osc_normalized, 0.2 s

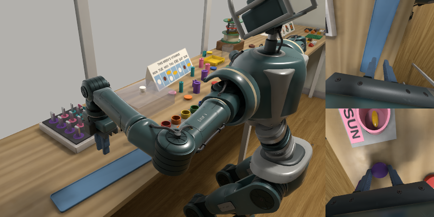R 314 -343 19, 0 -1 -100, 100 0 0, 45. L 299 521 153, 1 0 -100, -100 2 -1, 21. Base. Camera -292 900 685, 58 -65 -50, -74 -67 0

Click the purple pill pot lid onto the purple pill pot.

[0.000, 0.000, 0.000, 0.000, 0.000, 0.000, 0.38, 0.000, 0.000, 0.000, 0.000, 0.000, 0.000, 0.62, 0.000, 0.000, 0.000]
